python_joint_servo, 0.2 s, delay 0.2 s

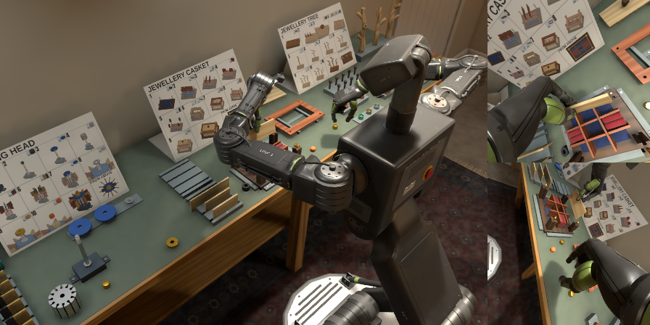R joints 102 88 -110 126 95 -47 -16, 373 -284 128, 2 1 -100, 65 76 2, 18, tips 15 24 124, 16 70 126, 6 43 74, -10 40 66, -22 39 59. L joints 84 13 -81 78 62 -87 68, 547 -2 135, -26 -2 -97, -96 -6 26, 3, tips 14 -34 125, 23 -50 126, 6 -55 125, -10 -41 63, -22 -39 58. Torso joints 394. Base. Camera -391 886 1125, 56 -50 -67, -67 -74 -1
right.servo_j([1.781, 1.541, -1.914, 2.199, 1.655, -0.812, -0.274])
right.gripper.move(0.018)
right.move_thumb(0.015, 0.024, 0.124)
right.move_index(0.016, 0.070, 0.126)
right.move_middle(0.006, 0.043, 0.074)
right.move_ring(-0.010, 0.040, 0.066)
right.move_little(-0.022, 0.039, 0.059)
left.servo_j([1.459, 0.219, -1.420, 1.368, 1.086, -1.519, 1.188])
left.gripper.move(0.003)
left.move_thumb(0.014, -0.034, 0.125)
left.move_index(0.023, -0.050, 0.126)
left.move_middle(0.006, -0.055, 0.125)
left.move_ring(-0.010, -0.041, 0.063)
left.move_little(-0.022, -0.039, 0.058)
torso.move(0.394)
base.move(0.000, 0.000, 0.000)

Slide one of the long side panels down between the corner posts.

right.move_middle(0.006, 0.044, 0.074)
right.move_ring(-0.010, 0.041, 0.066)
right.move_little(-0.021, 0.039, 0.059)
left.servo_j([1.478, 0.145, -1.437, 1.258, 1.093, -1.608, 1.247])
left.gripper.move(0.000)
left.move_thumb(0.015, -0.039, 0.124)
left.move_index(0.024, -0.052, 0.125)
left.move_middle(0.006, -0.053, 0.124)
left.move_ring(-0.010, -0.041, 0.064)
left.move_little(-0.021, -0.039, 0.058)
